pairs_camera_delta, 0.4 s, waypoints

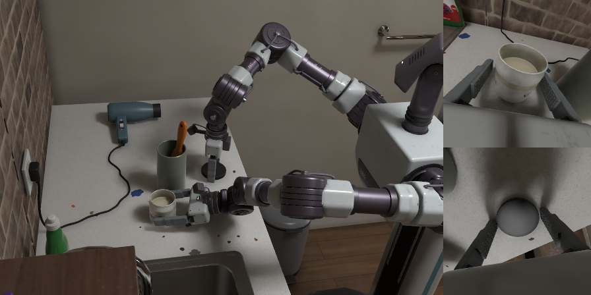R -25 70 1624, -6 79 60, 15 -59 79, 87. L -171 172 1438, -98 12 14, 4 -60 80, 92. Camera 1951, 6 -80 -60

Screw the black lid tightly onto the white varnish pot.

R: position x=+0 y=+0 z=+1 rotation rx=-0.7 ry=+0.1 rz=-0.2 grip=-19 | L: position x=+1 y=+0 z=-1 rotation rx=+0.0 ry=+0.0 rz=+0.4 grip=-53
